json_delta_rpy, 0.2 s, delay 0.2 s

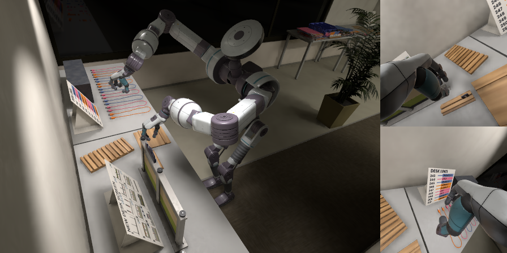R 756 -328 354, 0 0 -100, 61 -79 0, 24, tips 24 27 134, 25 89 135, 9 54 92. L 666 -12 194, 1 -1 -100, -100 1 -1, 18, tips 22 -39 154, 34 -77 155, 9 -77 155. Base. Camera 1018 1007 1150, -41 -66 -63, -88 46 8

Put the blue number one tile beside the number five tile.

{"right": {"grip": 0.21}, "left": {"position": {"x": -3.4, "y": -9.6, "z": -28.4}}}
